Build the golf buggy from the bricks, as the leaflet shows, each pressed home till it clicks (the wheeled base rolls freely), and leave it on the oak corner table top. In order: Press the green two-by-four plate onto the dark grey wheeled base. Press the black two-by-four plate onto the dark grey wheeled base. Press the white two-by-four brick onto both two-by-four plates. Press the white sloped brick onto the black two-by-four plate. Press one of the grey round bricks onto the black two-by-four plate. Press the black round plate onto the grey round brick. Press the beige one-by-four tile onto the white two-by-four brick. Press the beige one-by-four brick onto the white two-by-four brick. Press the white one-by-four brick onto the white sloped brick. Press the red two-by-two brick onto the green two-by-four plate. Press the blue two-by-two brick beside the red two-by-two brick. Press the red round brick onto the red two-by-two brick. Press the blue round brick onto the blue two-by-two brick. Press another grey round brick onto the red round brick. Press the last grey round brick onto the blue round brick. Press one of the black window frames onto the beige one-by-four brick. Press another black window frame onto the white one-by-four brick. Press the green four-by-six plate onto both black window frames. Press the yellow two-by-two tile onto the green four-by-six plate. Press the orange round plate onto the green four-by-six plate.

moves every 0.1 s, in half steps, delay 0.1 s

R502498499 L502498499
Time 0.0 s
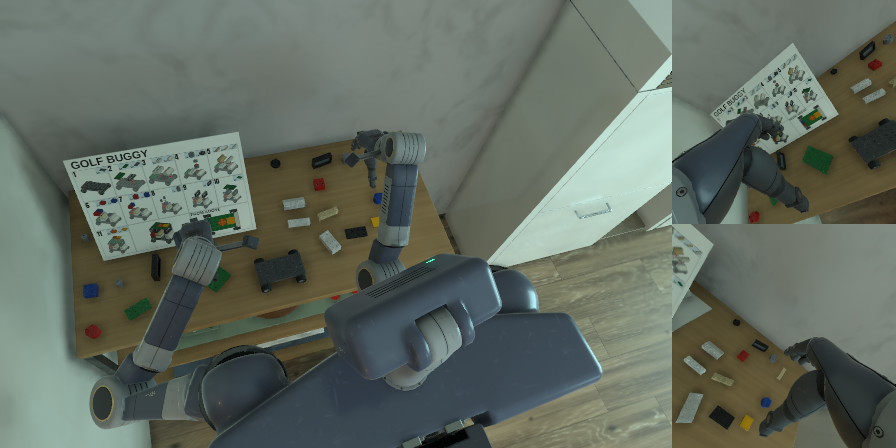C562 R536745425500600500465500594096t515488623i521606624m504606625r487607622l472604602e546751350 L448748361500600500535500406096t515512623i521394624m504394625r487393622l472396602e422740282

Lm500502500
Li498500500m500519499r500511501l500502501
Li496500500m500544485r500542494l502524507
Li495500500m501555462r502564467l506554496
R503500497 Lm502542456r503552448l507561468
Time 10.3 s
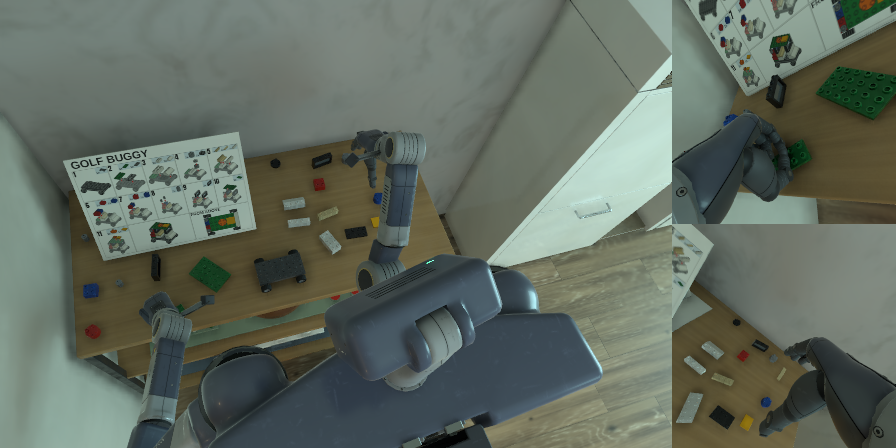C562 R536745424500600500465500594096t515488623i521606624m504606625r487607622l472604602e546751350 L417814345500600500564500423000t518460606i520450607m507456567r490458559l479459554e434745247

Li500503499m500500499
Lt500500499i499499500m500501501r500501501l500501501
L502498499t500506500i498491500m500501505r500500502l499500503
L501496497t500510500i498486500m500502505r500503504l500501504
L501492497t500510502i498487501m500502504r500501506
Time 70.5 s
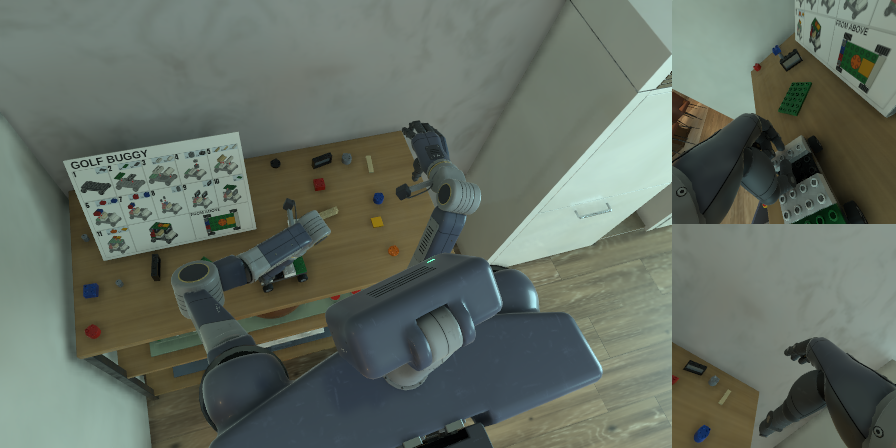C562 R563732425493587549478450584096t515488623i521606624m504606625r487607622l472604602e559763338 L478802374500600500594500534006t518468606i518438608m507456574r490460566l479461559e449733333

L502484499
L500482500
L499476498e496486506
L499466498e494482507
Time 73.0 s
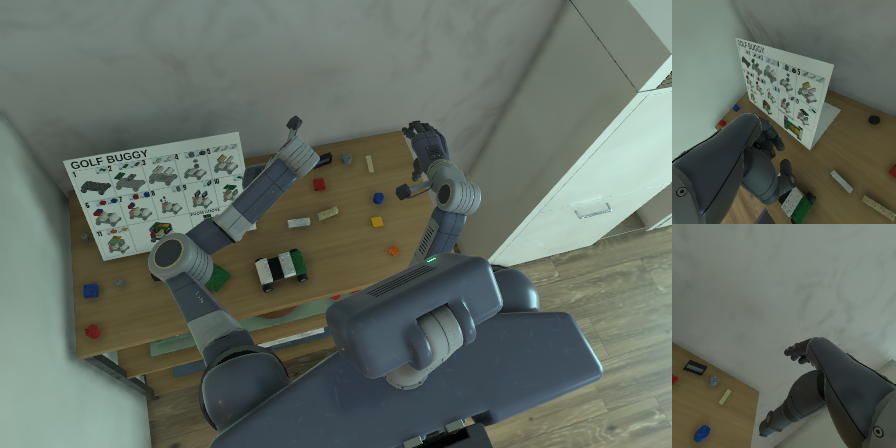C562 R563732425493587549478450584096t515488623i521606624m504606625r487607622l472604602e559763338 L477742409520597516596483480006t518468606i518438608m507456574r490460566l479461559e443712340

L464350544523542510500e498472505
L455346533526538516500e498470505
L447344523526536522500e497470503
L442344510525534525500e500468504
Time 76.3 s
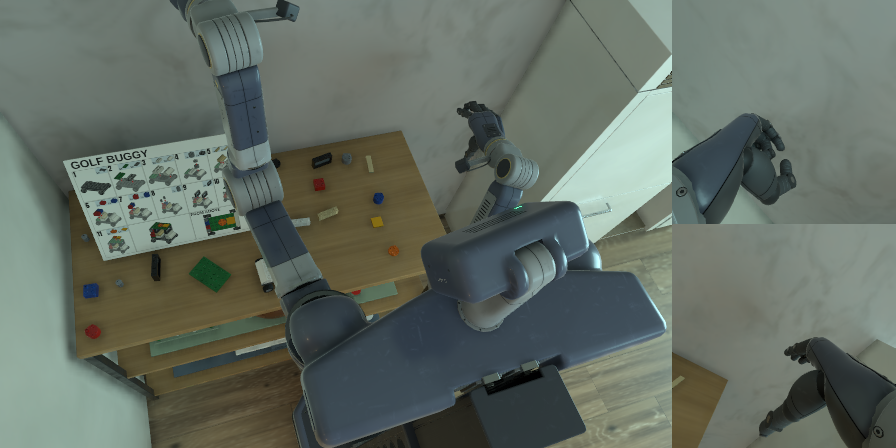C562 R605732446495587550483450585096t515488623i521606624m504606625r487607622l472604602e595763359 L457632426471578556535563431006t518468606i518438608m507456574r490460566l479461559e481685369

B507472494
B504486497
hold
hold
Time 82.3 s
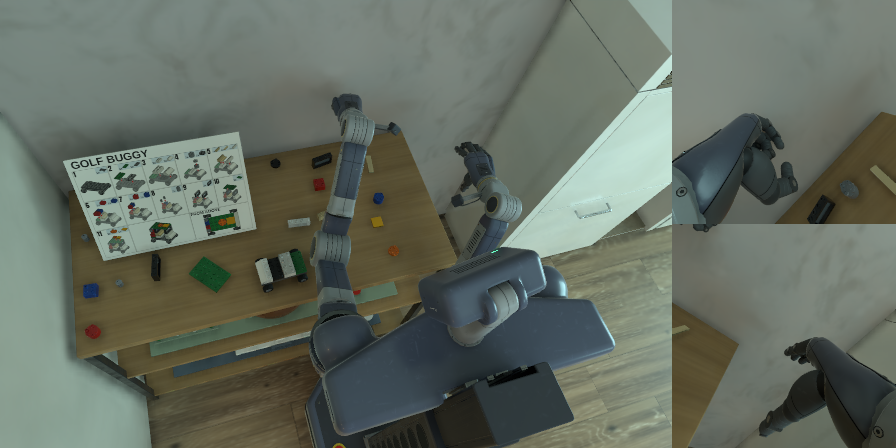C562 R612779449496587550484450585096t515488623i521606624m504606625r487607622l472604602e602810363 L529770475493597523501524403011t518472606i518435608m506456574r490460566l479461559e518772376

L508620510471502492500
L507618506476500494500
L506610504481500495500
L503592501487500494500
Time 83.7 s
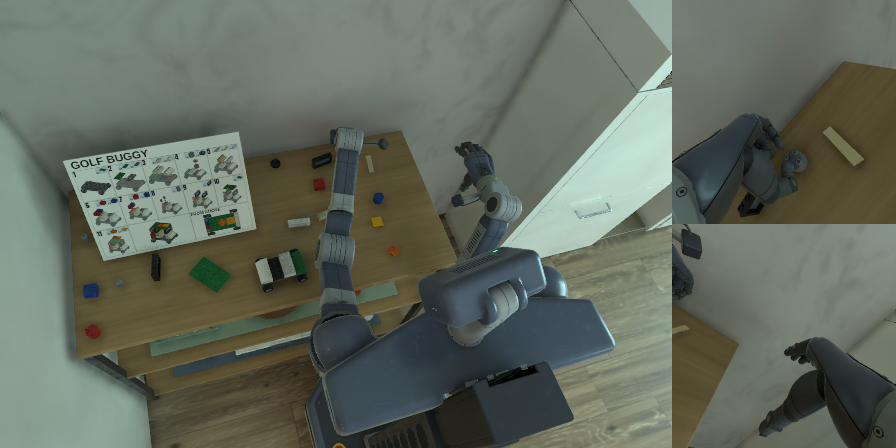C562 R612779449495587550484450585096t515488623i521606624m504606625r487607622l472604602e602810363 L531808477500600500501500400011t518472606i518435608m506456574r490460566l479461559e521774375

L499516496
L499508498
L499504498
hold
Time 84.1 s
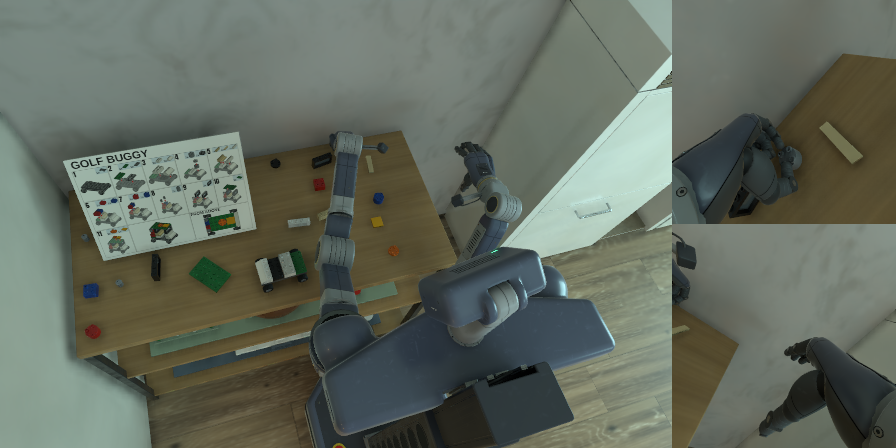C562 R612779449495587550484450585096t515488623i521606624m504606625r487607622l472604602e602810363 L531811477500600500502500400011t518472606i518435608m506456574r490460566l479461559e521775375

hold
hold
Lt500495500i500505500
hold
L499498498t499500500
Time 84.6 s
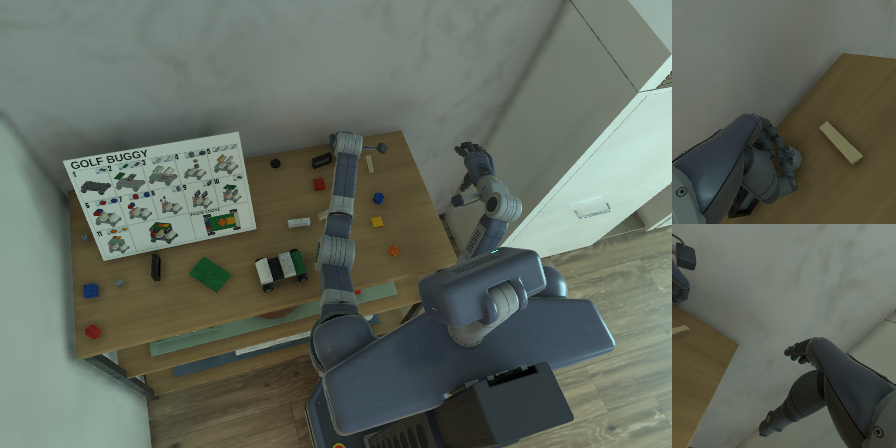C562 R612779449495587550484450585096t515488623i521606624m504606625r487607622l472604602e602810363 L531811477500600500502500400009t518471607i518437608m506456574r490460566l479461559e521775375

Lt500499499i500501499
Lt500497498i501503498m500500497r500500497l500500498
L499500496t500496498
Lt500497499m500500497r500500497l501500497
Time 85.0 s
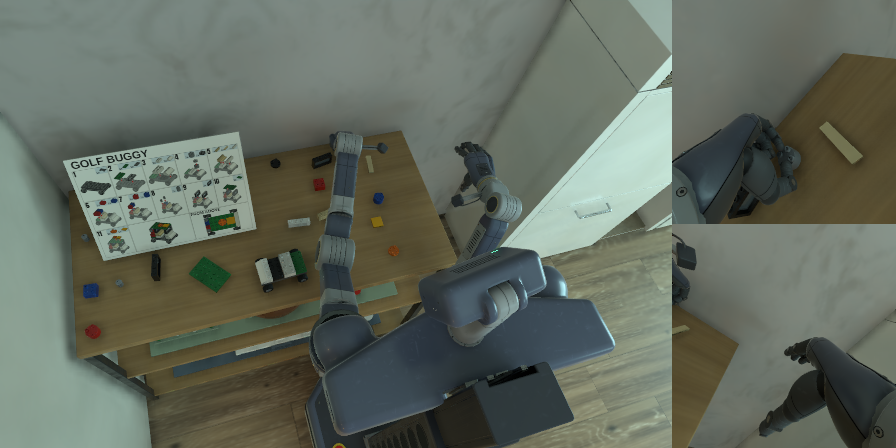C562 R612779449495587550484450585096t515488623i521606624m504606625r487607622l472604602e602810363 L531811477500600500502500400008t518470606i518438607m507456573r490460565l479461558e521775375

Lm500500497r500500497
L499500498m500500497r500499498l500499498
hold
Lt500499499r499499499
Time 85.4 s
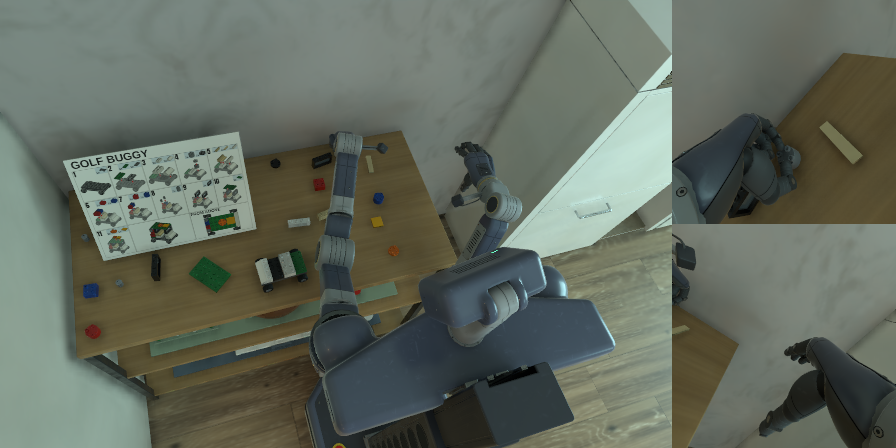C562 R612779449495587550484450585096t515488623i521606624m504606625r487607622l472604602e602810363 L531811477500600500502500400008t518469606i518437607m507456569r491460561l479460555e521775375

L501492497
L501486497
L499486498
hold
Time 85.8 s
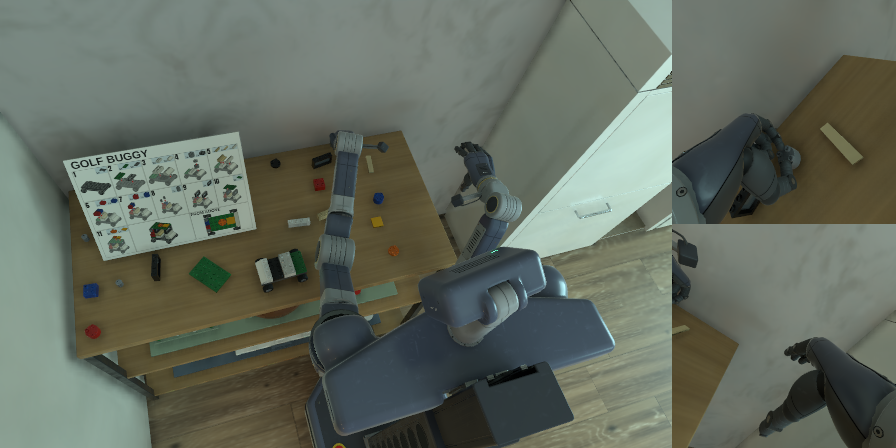C562 R612779449495587550484450585096t515488623i521606624m504606625r487607622l472604602e602810363 L531810477500600500502500400008t518469606i518437607m507456568r490459561l478460555e521775375

hold
hold
Le490496502
Le475492503
Le467488504
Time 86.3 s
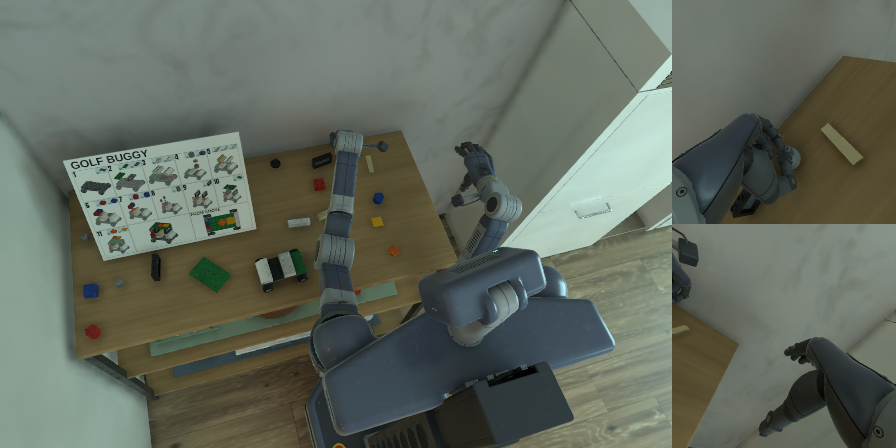C562 R612779449495587550484450585096t515488623i521606624m504606625r487607622l472604602e602810363 L531809477500600500502500400008t518469606i518437607m507456568r490459561l478460555e520775375

Le467484504
Le469482504
Le472480505
L501498497e472478505
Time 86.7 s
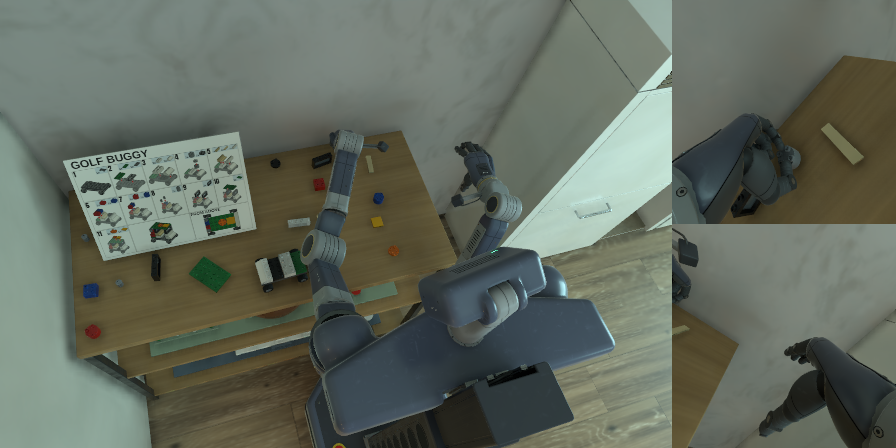C562 R612779449496587550484450585096t515488623i521606624m504606625r487607622l472604602e602810363 L531810477500600500502500400008t518469606i518437607m507456568r490459561l478460555e513772376

Le474476504
Le476474505
Le478474504
Le481472505
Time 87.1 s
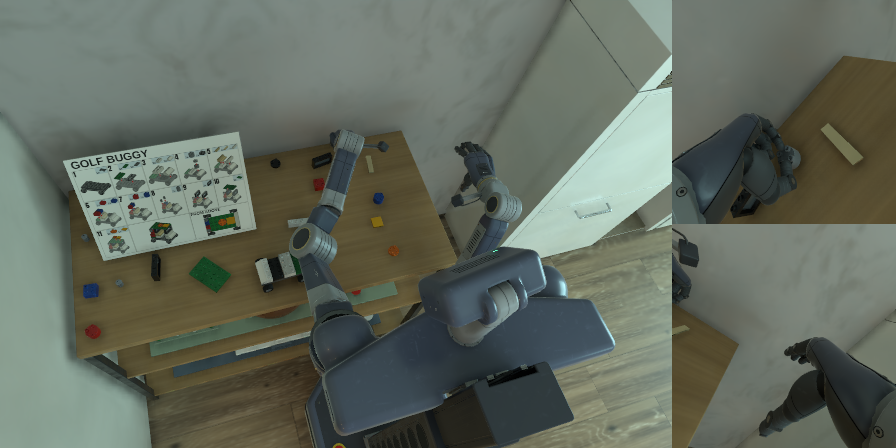C562 R612779449495587550484450585096t515488623i521606624m504606625r487607622l472604602e602810363 L532810477500600500502500400008t518469606i518437607m507456568r490459561l478460555e505766377

Le483468505
Le484466504
Le489468504
Le491466506
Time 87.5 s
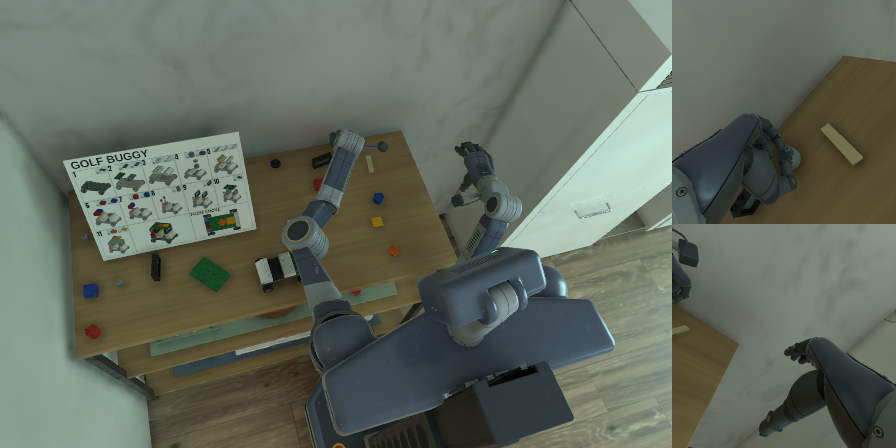C562 R612779449496587550484450585096t515488623i521606624m504606625r487607622l472604602e602810363 L531810477500600500502500400008t518469606i518437607m507456568r490459561l478460555e501759378

Le493468503
Le498468505
Le500466504
Le501466504
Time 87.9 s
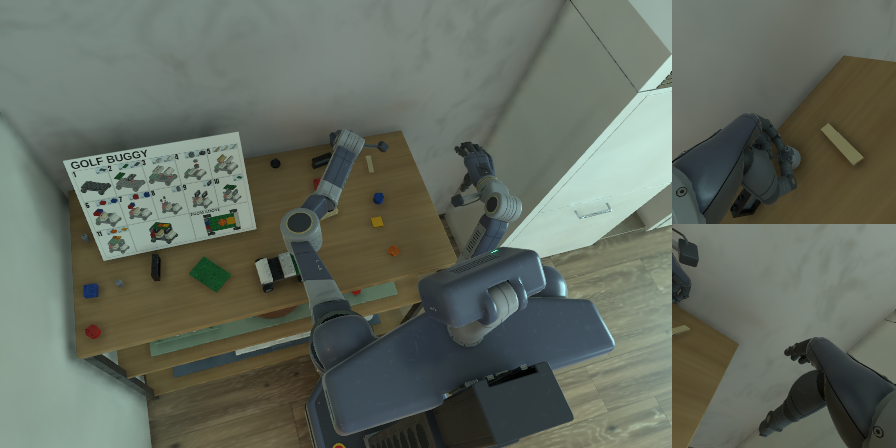C562 R612779449496587550484450585096t515488623i521606624m504606625r487607622l472604602e602810363 L531810477500600500502500400008t518469606i518437607m507456568r490459561l478460555e499751379

Le507466506
Le509470505
hold
Le505494502
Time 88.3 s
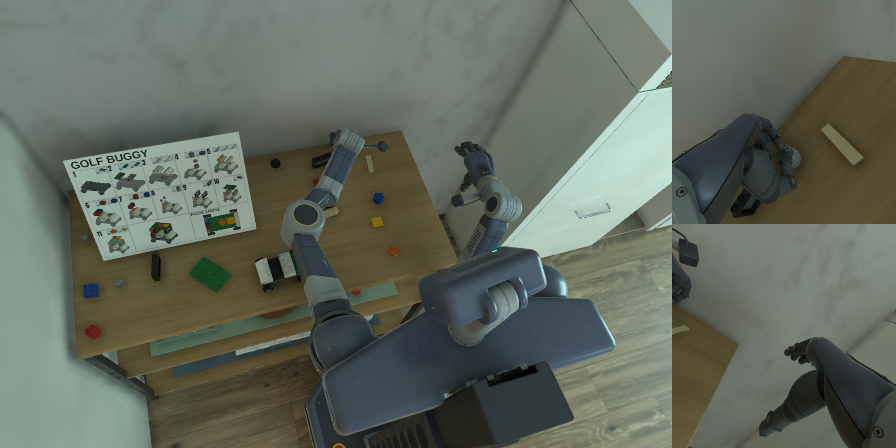C562 R612779449495587550484450585096t515488623i521606624m504606625r487607622l472604602e602810363 L531810477500600500502500400008t518469606i518437607m507456568r490459561l478460555e500745379

hold
hold
hold
L494478485500504500500
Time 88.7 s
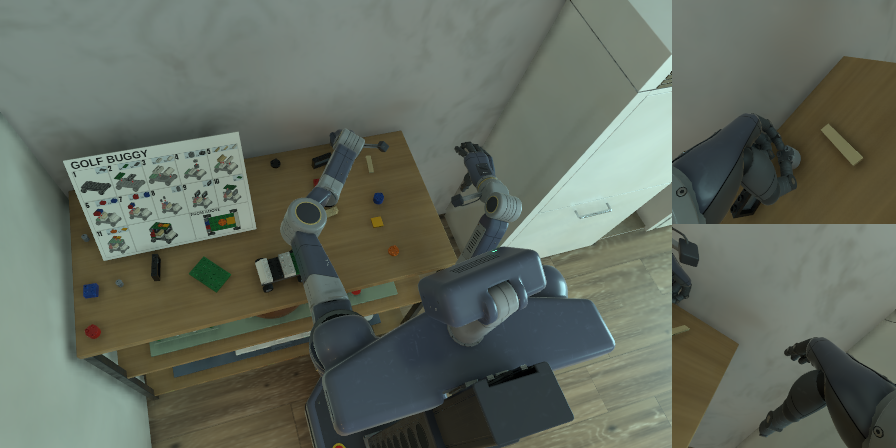C562 R612779449496587550484450585096t515488623i521606624m504606625r487607622l472604602e602810363 L532809477500600500502500400008t518469606i518437607m507456568r490459561l478460555e500744379

L486456471500508500500
L474448444500520500500
L461450417500532500500e395464447
L451458399500536500500e388470428
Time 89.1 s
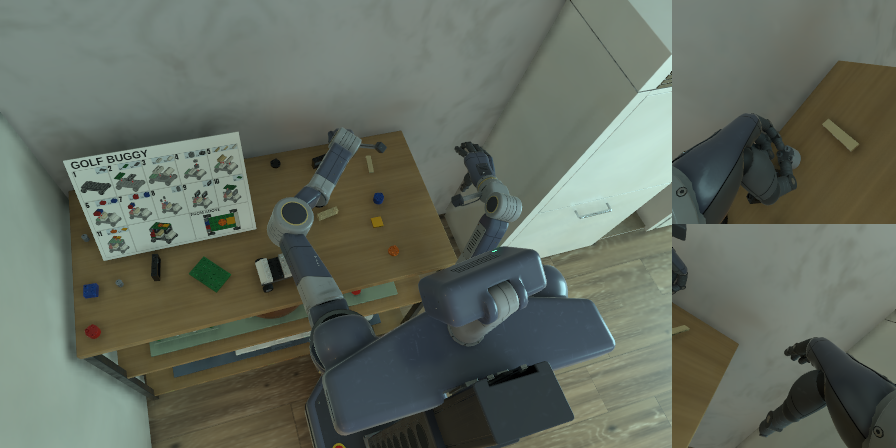C562 R612779449495587550484450585096t515488623i521606624m504606625r487607622l472604602e602810363 L529802470500600500494500400008t518469606i518437607m507456568r490459561l478460555e489739375

L450468391499538498500e395484419
L450474389499538498500t501498499i500503499m500500499e405498413
L447480388497538499500r500499499l500500499e415508405
L448486385497538499500i500504499m500500498r500499498e427516402
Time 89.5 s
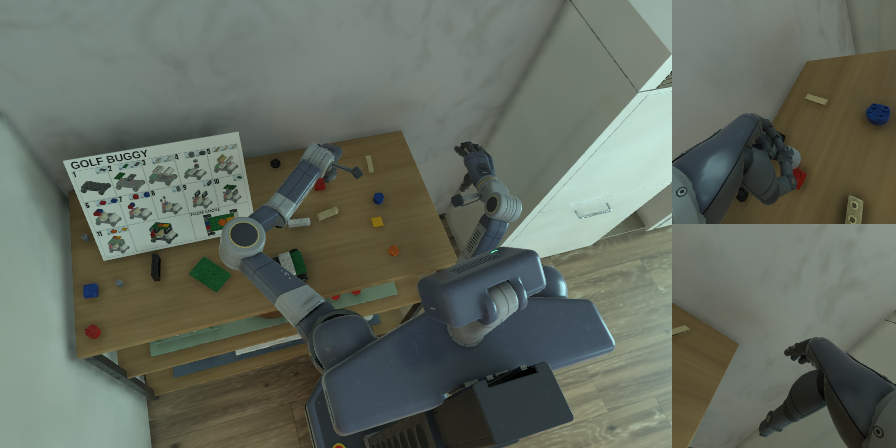C562 R612779449495587550484450585096t515488623i521606624m504606625r487607622l472604602e602810363 L516794444500600501463501407007t518469606i518437608m507456568r490459561l478460555e461734352

L449488387498538501500t500497499l500500498e437526400
Re500500500 L449490387498538501500e450530399
L448494385497538499500i501504498m500500499e460532398
L448498385497540499500e469538398
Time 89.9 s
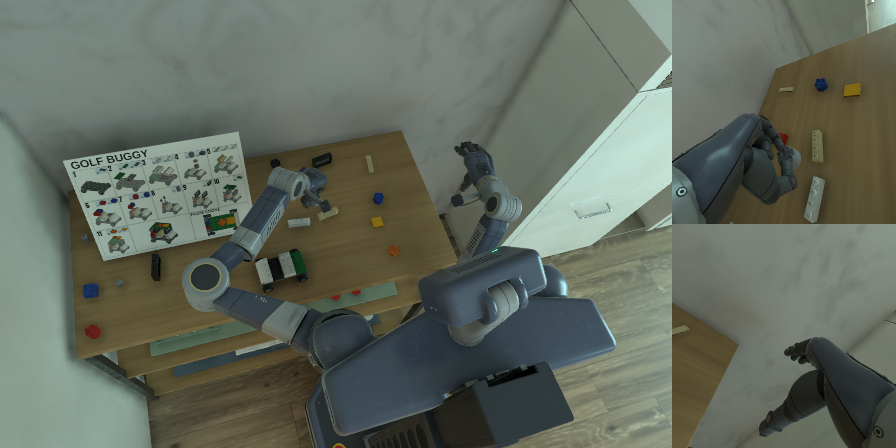C562 R612779449496587550484450585096t515488623i521606624m504606625r487607622l472604602e603810363 L504792419499600501438500421007t518469606i518438608m507456566r490458559l478460553e449740328

L447498388497540499500e479532403
Re500500500 L447500388497540499500e489530406
L450502389497540499500e496530407
L451508392500538500500e504528417
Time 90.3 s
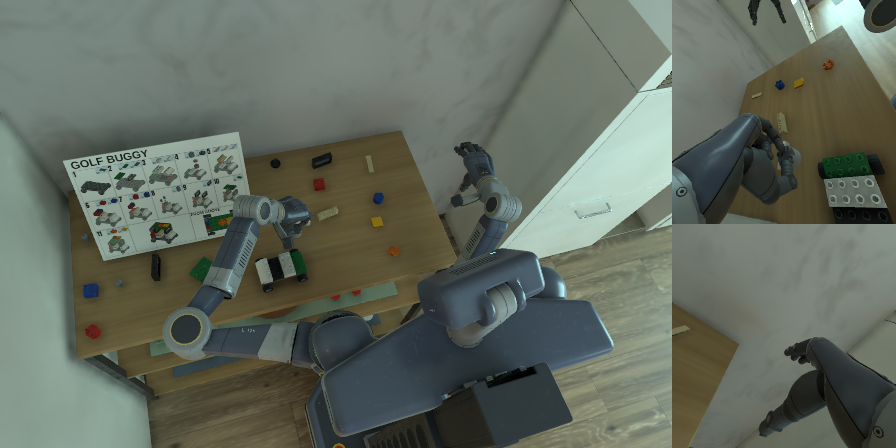C562 R612778449496587550484450585096t515488623i521606624m504606625r487607622l472604602e602810363 L492792394500600500418500443007t518469607i518438608m507456566r490458559l478460553e446746306

L457514403500536500500e508524432
L467516427497528499500
L479518452497520499500
L490512476
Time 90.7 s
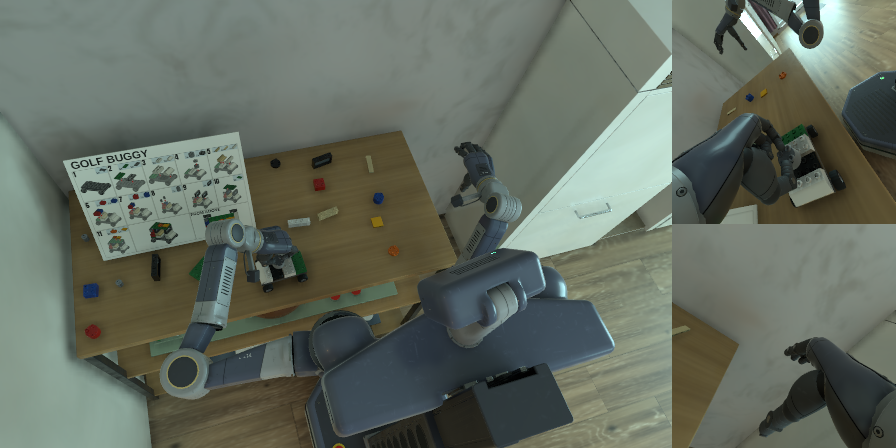C562 R612779449496587550484450585096t515488623i521606624m504606625r487607622l472604602e602810363 L484795376500600501407501464007t518469607i518438608m507456566r490458559l478460553e448751293

Lt499497499r500500499
Lt499498499i500503498m500500501r501500500
Lr500500501l501500501
Lm500500502
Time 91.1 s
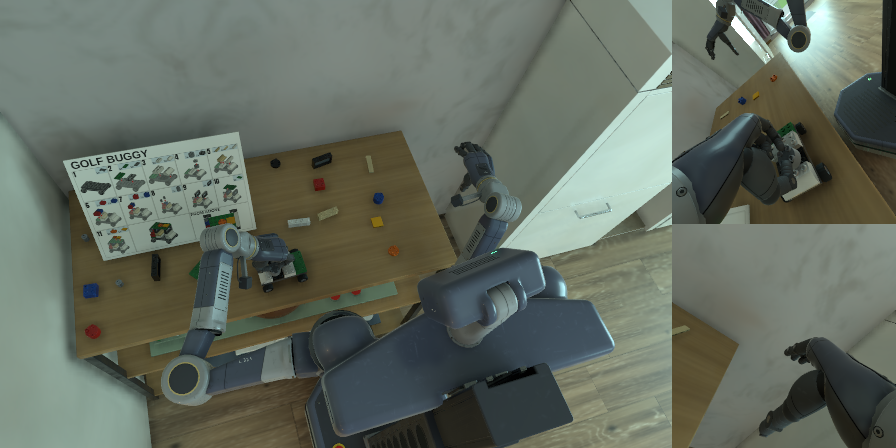C562 R612779449496587550484450585096t515488623i521606624m504606625r487607622l472604602e602810363 L483796374500600500406500466007t518469607i518438608m507456566r490458559l478460553e448751293

hold
hold
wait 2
L508504499499506503500
L513510499498508505500
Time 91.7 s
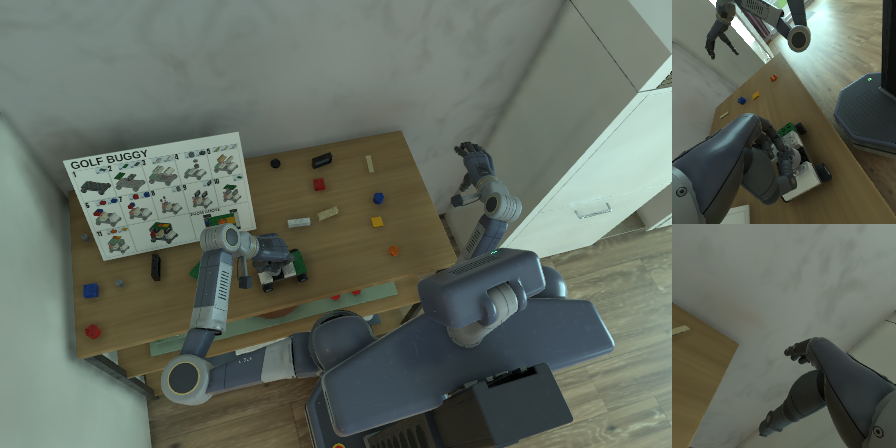C562 R612779449496587550484450585096t515488623i521606624m504606625r487607622l472604602e602810363 L483796374500600500406500467007t518469607i518438608m507456568r490458560l479460554e448751294

L509510501498506505500
L504506499
L503504497
L503504497
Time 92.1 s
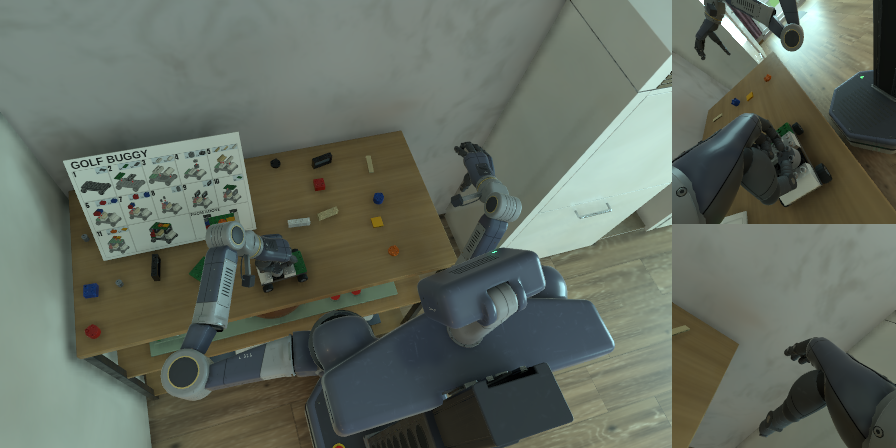C562 R612779449496587550484450585096t515488623i521606624m504606625r487607622l472604602e602810363 L484798374498600499405497470007t518469607i518438607m507456568r490458560l479460554e448752295

L502502499
hold
hold
hold
L502502499
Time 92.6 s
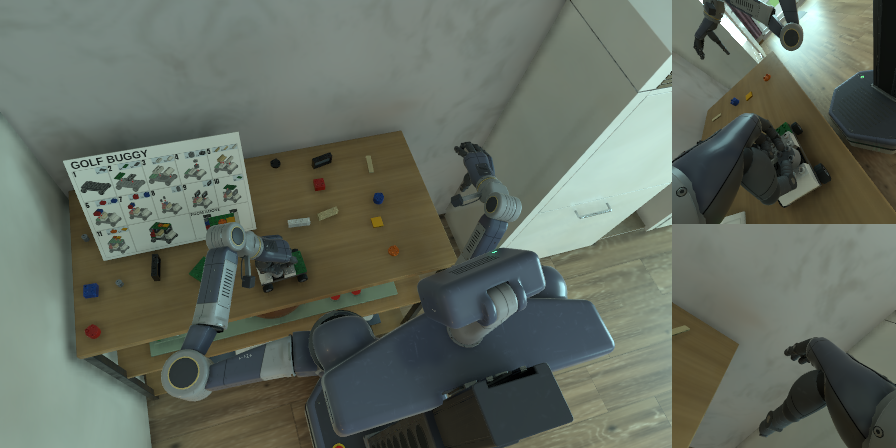C562 R612779449496587550484450585096t515488623i521606624m504606625r487607622l472604602e602810363 L484799374498600499405497470007t518469607i518438607m507456568r490458560l479460554e448752295

L502506499
L502506499
hold
L501502497
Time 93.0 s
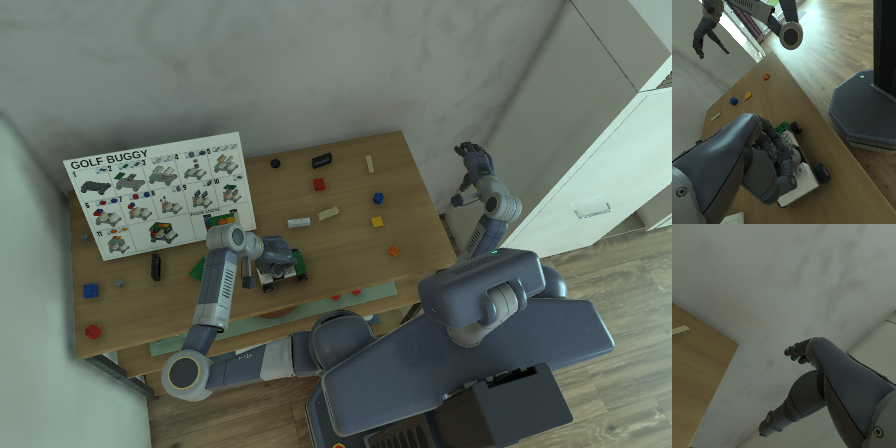C562 R612779449496587550484450585096t515488623i521606624m504606625r487607622l472604602e602810363 L484800374498600499405497470007t518469607i518438607m507456568r490458560l479460554e448753295

L501504497
hold
L502500499
hold
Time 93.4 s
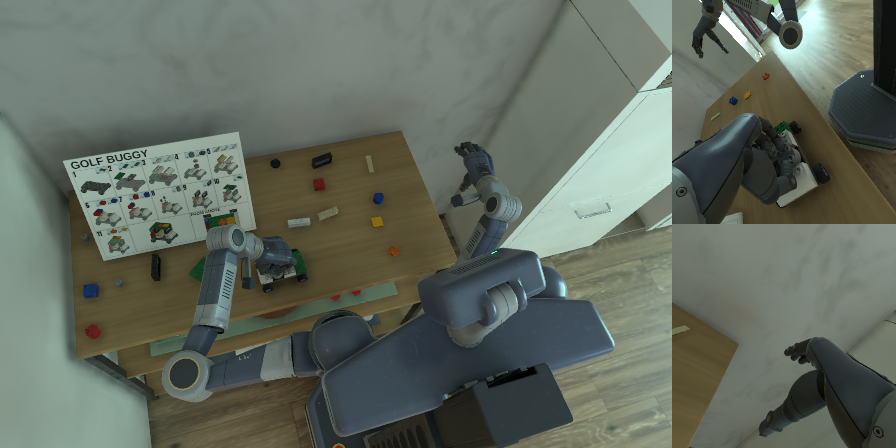C562 R612779449496587550484450585096t515488623i521606624m504606625r487607622l472604602e602810363 L484801374498600499405497470007t518469607i518438607m507456568r490458560l479460554e448753295

hold
L502504499501500497500
L502508499502500495500e502508493
L501512497e501502497
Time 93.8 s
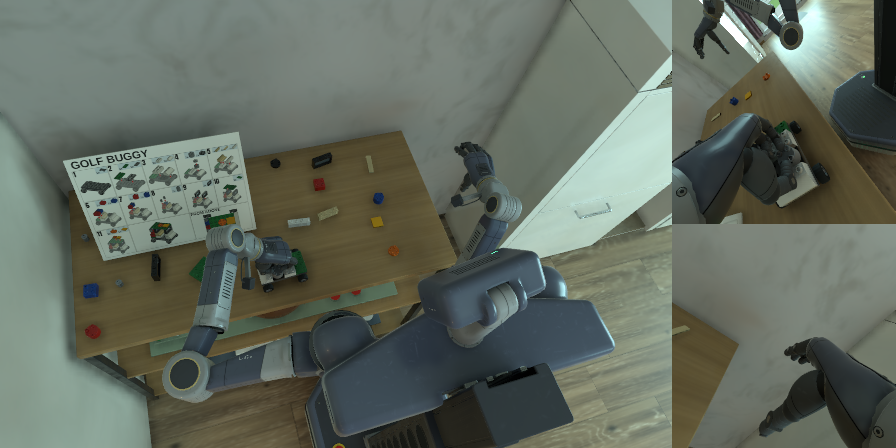C562 R612779449496587550484450585096t515488623i521606624m504606625r487607622l472604602e602810363 L484801374500600500405500470007t518469606i518438607m507456568r490458560l479460554e448754294

L499514498e501508497
L499514498e501510497
L499516498t499498499e501506502
L499516498m500500499
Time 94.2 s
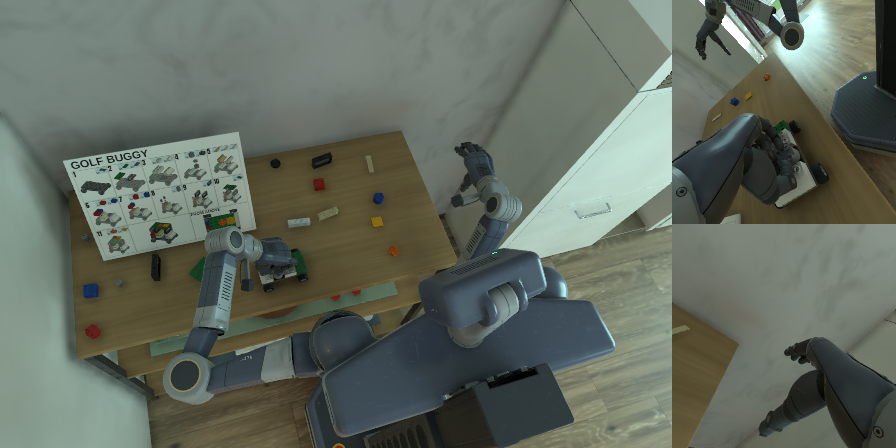C562 R612779449496587550484450585096t515488623i521606624m504606625r487607622l472604602e602810363 L484802374500600500405500470007t518469606i518437606m507456568r490458560l479460554e448754294

L499514498t500497500i501505500r500500499l500500499
L499510498m500500498
L499504498
L499502498
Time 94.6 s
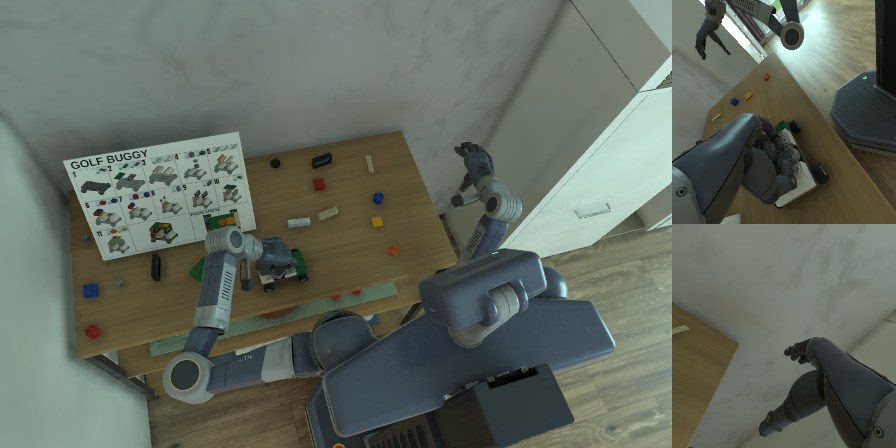C562 R612779449496587550484450585096t515488623i521606624m504606625r487607622l472604602e602810363 L484802374500600500405500470007t518469606i518437607m507456566r490458559l478460553e448754294

L501500497
L501500497
L501498497
hold
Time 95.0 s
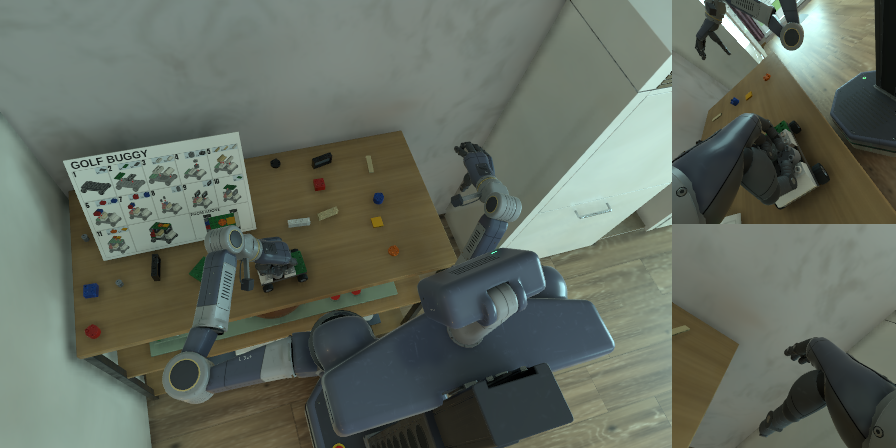C562 R612779449496587550484450585096t515488623i521606624m504606625r487607622l472604602e602810363 L484802374500600500405500470007t518470607i518438608m507456566r490458559l478460553e448754294

Li500503499
Lt500497498m500500501
Lr500500501l501500501
L502500499m500500502
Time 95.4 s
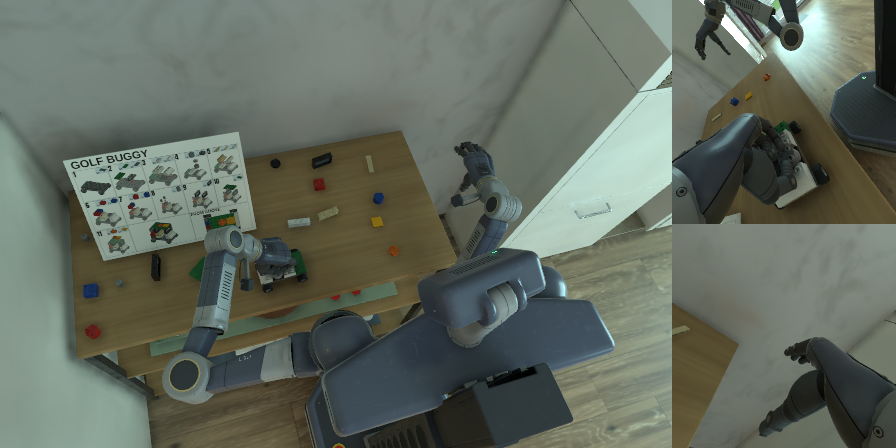C562 R612779449496587550484450585096t515488623i521606624m504606625r487607622l472604602e602810363 L484802374500600500405500470007t518470607i518438608m507456566r490458559l478460553e448754294

hold
hold
L502498499t500498499i500502499
L502496499t500499500i500501500m500500499
L502494499t500501500i500499500
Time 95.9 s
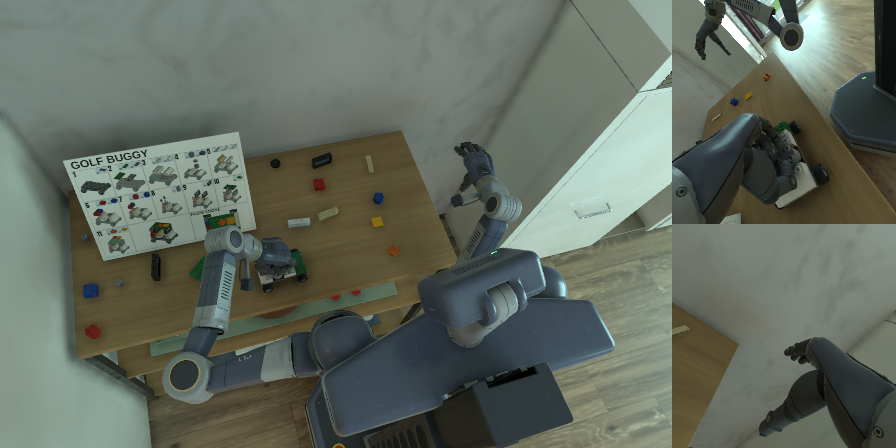C562 R612779449496587550484450585096t515488623i521606624m504606625r487607622l472604602e602810363 L484801374500600500405500470007t518470607i518438608m507456568r490458560l479460554e448754294

L502492499t500503501i500497500
L502486499t500503500
L501480502500498500500t500501500m500500502r500501501l500500501
L500480522500484500500t500500499m500500505r500500502l500501502
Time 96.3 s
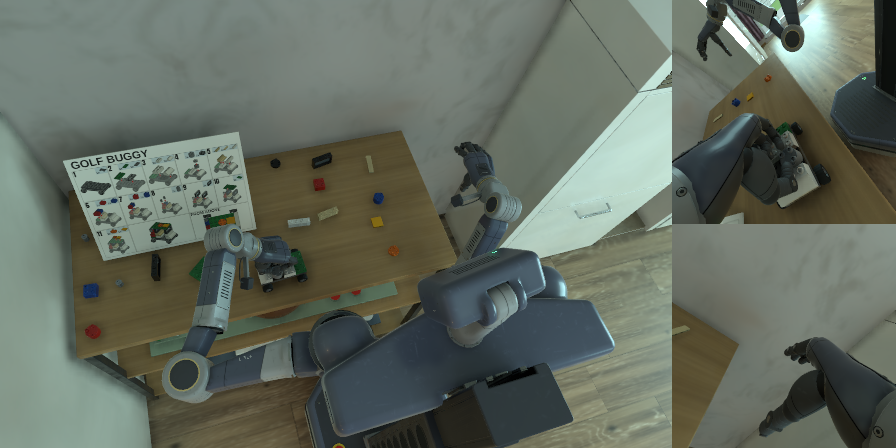C562 R612779449496587550484450585096t515488623i521606624m504606625r487607622l472604602e602810363 L484799374500600500405500470012t518472607i518435608m507456567r490459560l479460554e448753295

L499484546500470500500m500500506r500500502l500502503e495486519
L494490573500454500500r500500502e494482533
L492494594501440502500m500500503r500500502l500500502e493480543
L492496604501436502500r500500502l501500502e494476556
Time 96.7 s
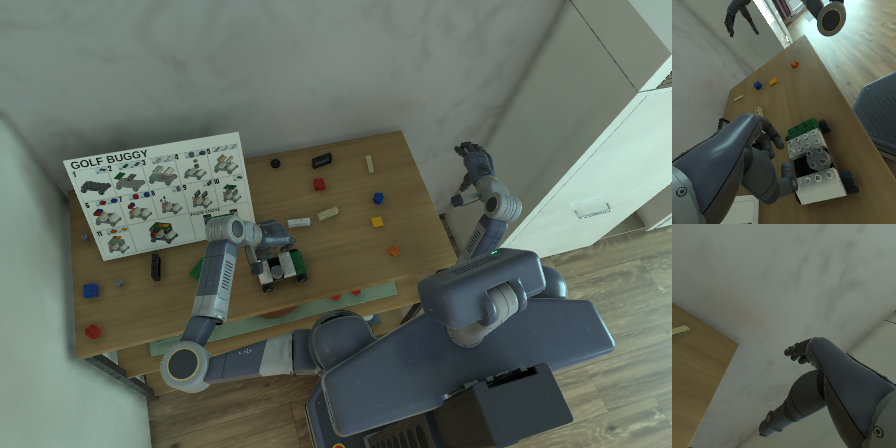C562 R612779449496587550484450585096t515488623i521606624m504606625r487607622l472604602e602810363 L483796390500600499420499440011t518472606i518435608m507456573r490459563l479462557e447749302

L492498611503434501500r500500502e496470562
L492500615503434501500r500500502l500500502e501464573
L492500615503434501500e507460583
L492502615503434501500r500501501e516460595
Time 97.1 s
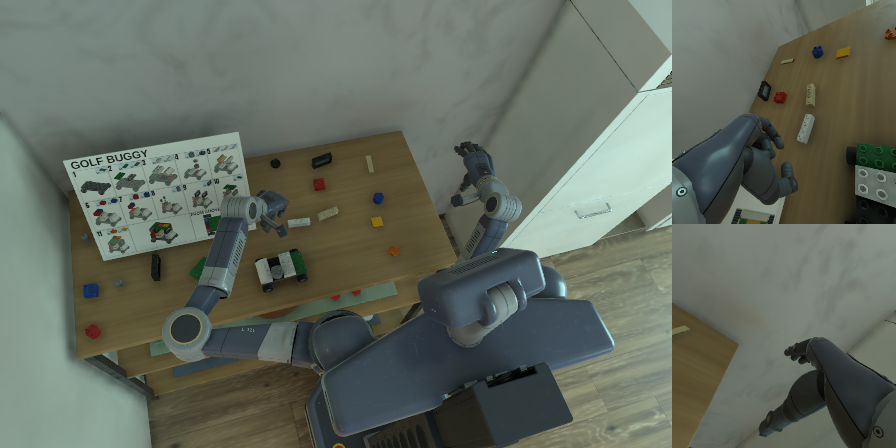C562 R612779449496587550484450585096t515488623i521606624m504606625r487607622l472604602e602810363 L480797415500600499459499409011t518472606i518435608m507456574r490459565l479461559e447741318

L490504616503434501500r500501501e526456599
L490508616503432501500
L490510616503432501500
L491512613503434501500
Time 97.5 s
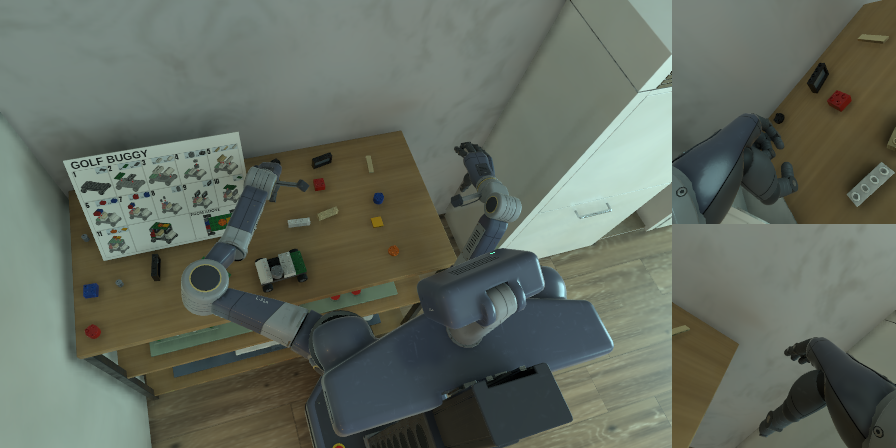C562 R612779449496587550484450585096t515488623i521606624m504606625r487607622l472604602e602811363 L478798438501600499503499400011t518472606i518435608m507456574r490460566l478461560e452735335

L491516609501434504500e578500616
L492522600501436504500e589514611
L492528589501442502500e598532601
L493534565501456502500e588538577
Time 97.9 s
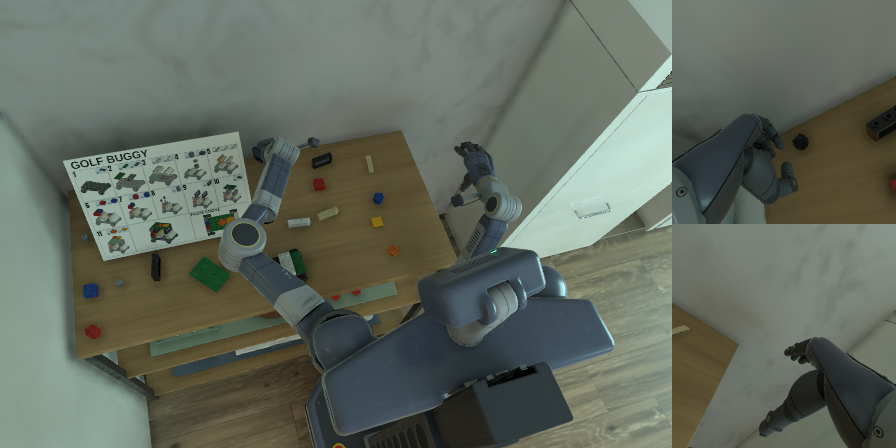C562 R612779449496587550484450585096t515488623i521606624m504606625r487607622l472604602e603810363 L476804464501600499554499416011t518472606i518435608m507456574r490460566l478461560e474737365

L496534540501472504500e569534550
L496524517501486504500
hold
Li499496501
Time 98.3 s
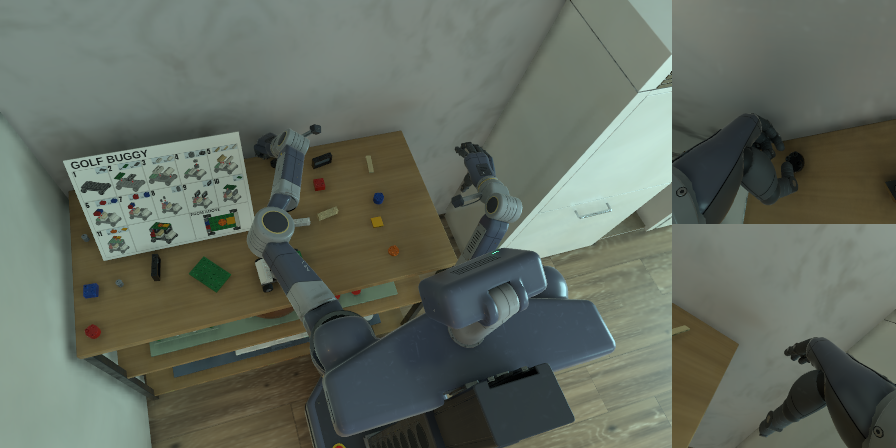C562 R612779449495586550484450585096t515488623i521606624m504606625r487607622l472604602e602810363 L476808469500600501564501423010t518472606i518438607m507456574r490460566l478461560e482742371

L496504501
L496504501497500499500i499495501
L497516499i499494500
L496530495495498498500
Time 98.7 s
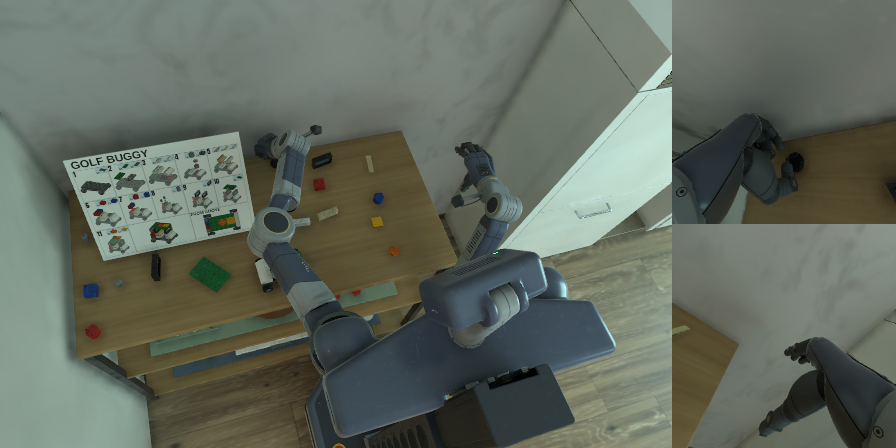C562 R612779449495587550484450585096t515488623i521606624m504606625r487607622l472604602e602810363 L476808470499600502565502424010t518472606i518437608m507456574r490460566l478461560e482742371

L496532495i499494500
L499524496
L499514498i499495501
L497510499
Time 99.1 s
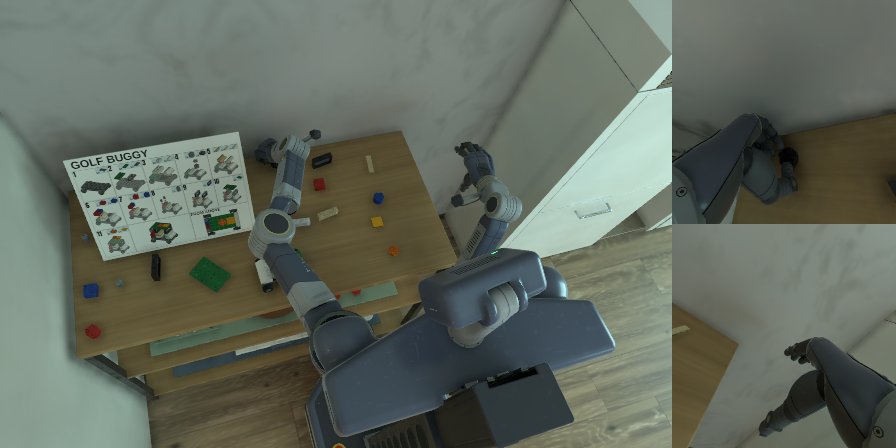C562 R612779449495587550484450585096t515488623i521606624m504606625r487607622l472604602e602810363 L476814469500600501566501425011t518472606i517434607m507456574r490460566l478461560e483745372

hold
hold
hold
L497502499t500495500i501504500
L497500499i501505500
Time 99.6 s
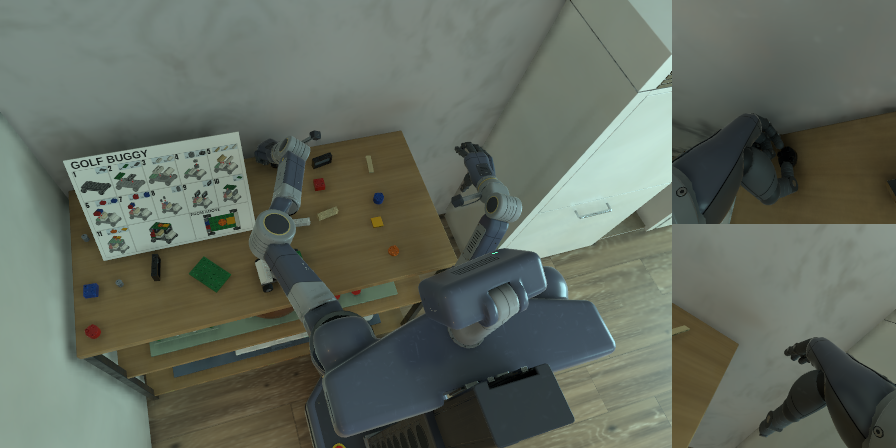C562 R612779449496587550484450585096t515488623i521606624m504606625r487607622l472604602e602810363 L476814469500600501566501425011t518471606i517434608m507456574r490460566l478461560e483745372

Li501505500
Lt500501500i500501500
Lt500499498i501502498m500500499r500500499l501499499
Lt500498498i501503498m500500497r500500497l501500497
